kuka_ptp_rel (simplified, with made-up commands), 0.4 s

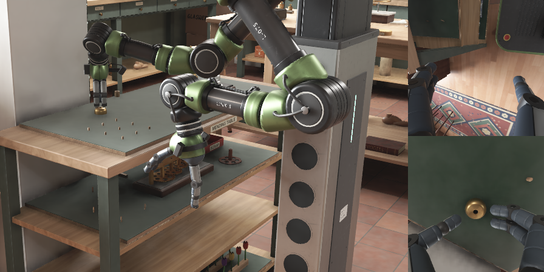R joints -20 34 69 -36 -84 -117, 679 -77 40, 0 -1 -100, -70 72 -1, 44, tips 0 -31 130, 12 30 131, -12 30 131. L joints -3 -51 143 0 -108 0, 176 217 -8, 39 -2 -92, -92 5 -39, 126, tips 0 75 145, 12 -74 147, -12 -74 147. Torso joints 577. Base. Camera -633 1328 565, 52 -80 -31, -83 -55 3

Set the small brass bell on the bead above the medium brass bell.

R: PTP_REL {A1 0.11, A2 -0.12, A3 0.06, A4 0.03, A5 0.10, A6 -0.06}
